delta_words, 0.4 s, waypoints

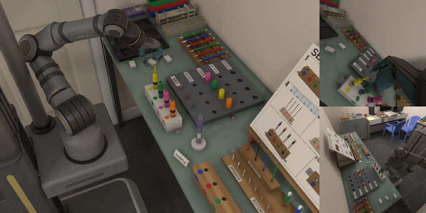R -54 728 906, 0 100 0, 92 0 38, 16, tips 13 19 104, 13 60 105, 5 37 62. Base. Camera 872, -3 72 69, 100 4 0

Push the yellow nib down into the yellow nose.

R left 9 up 3 near 4 tipaway 0 open 1t500500500i500500500m500500500 B500500500
